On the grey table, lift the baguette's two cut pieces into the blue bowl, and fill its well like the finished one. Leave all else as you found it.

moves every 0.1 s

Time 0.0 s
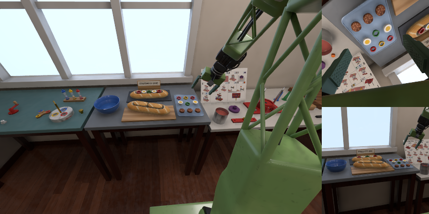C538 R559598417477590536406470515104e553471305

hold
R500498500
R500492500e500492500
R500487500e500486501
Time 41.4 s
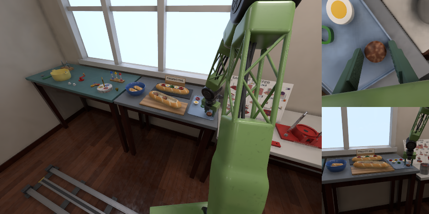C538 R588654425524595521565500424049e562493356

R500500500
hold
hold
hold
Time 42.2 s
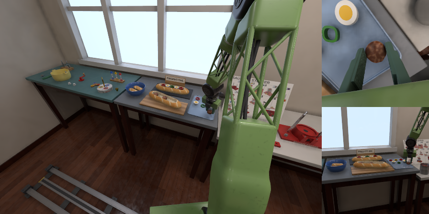C538 R588648425524595521566500425037e561491352

R486461506499497500500
R473466511500497500500
R462477516500497501500
R456490518500497500500
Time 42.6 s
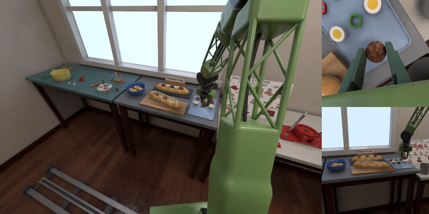C538 R575635431523595522569500428037e553485344

R454496519500497500500
R453499520500497500500
R454500520500497500500
R453500518500497500500
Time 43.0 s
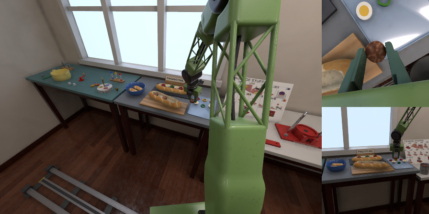C538 R557634438523595522572499431037e543487348

R453499519500497501500
R454499519500496501500
R454500519
R454502519501497500500
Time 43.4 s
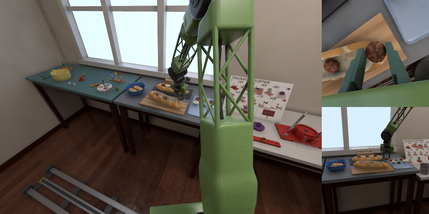C538 R534634448521595523575499434037e533490352

R456503518501497500500
R468508513500498501500
R481512508
R492507503
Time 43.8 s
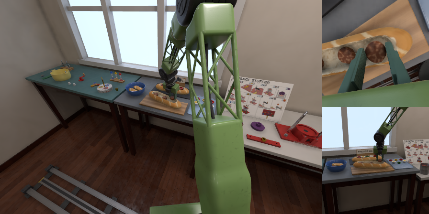C538 R522638453520595524577500436037e525494358

hold
R501500500
hold
hold
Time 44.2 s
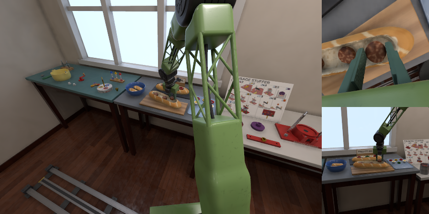C538 R522638453520595524577500436037e525495358

hold
R500506500
R499513500
R499517501
R500516501
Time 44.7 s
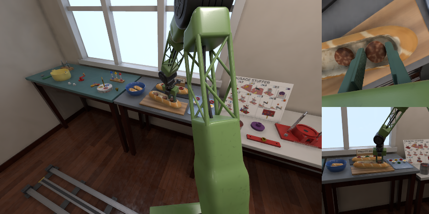C538 R521642453520595524577500436037e524497361

R500511500
R499505500500500500508
hold
hold
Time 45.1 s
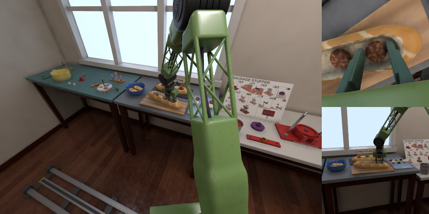C538 R521645453520595524577500436045e523498363

R501501500
R501500500499500499500
R501499499493501497500
R500498498487501495500
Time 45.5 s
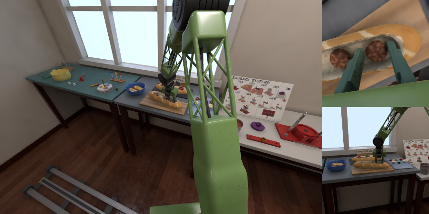C538 R521645453522596520577496436045e523499364

R499498498483502495500
R500498497482502495500
R502498496483502494500
R504497494484502494500
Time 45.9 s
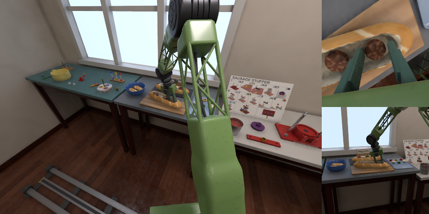C538 R522644451530595495574474438045e520505372

R505498493488502496500
R506499494492501498500
R504499496496500499500
R502500499
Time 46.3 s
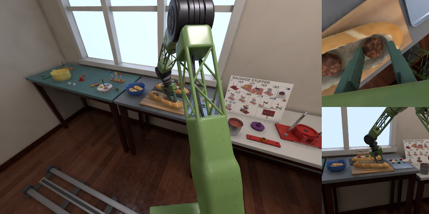C538 R523643449533593482572463441045e520508376

hold
hold
R500499501
R498489502
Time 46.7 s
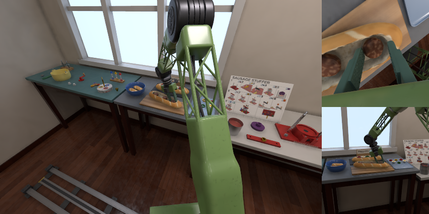C538 R524643449533593482572463441045e520508376

R497478503500500500506
R501473503501500500500
R510476503502500501500
R526487503506499502500
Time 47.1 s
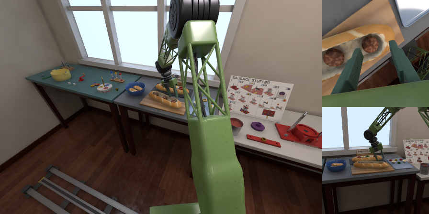C538 R525633450533593483572464441051e522504371

R541500502511499502500
R549507502513499503500
R552508502513498504500
R552509503514498503500
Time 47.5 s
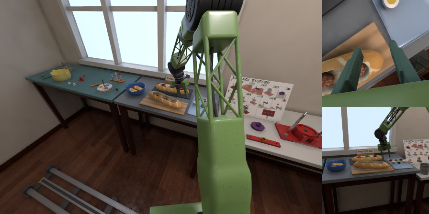C538 R545635451528596500574478437051e534498364

R551510503514498503500
R547517505514498503500
R542524508513499503500
R528525509510499503500
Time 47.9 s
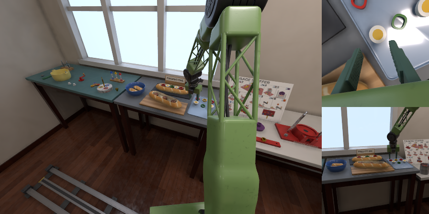C538 R566642453524595521576495436051e547497363

R515522508507499502500
R505513505
hold
hold
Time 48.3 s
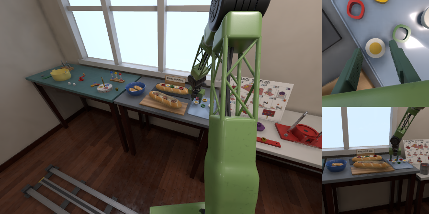C538 R570648456522594527577500436051e550499366

hold
R501506502
R503510503
R503509503
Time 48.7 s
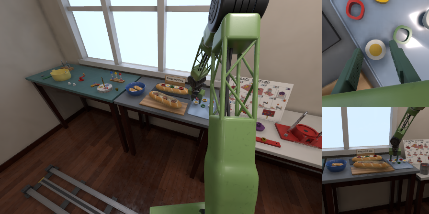C538 R570650456522594527577500436051e551500367

R502504501
hold
hold
R500500500500500500486
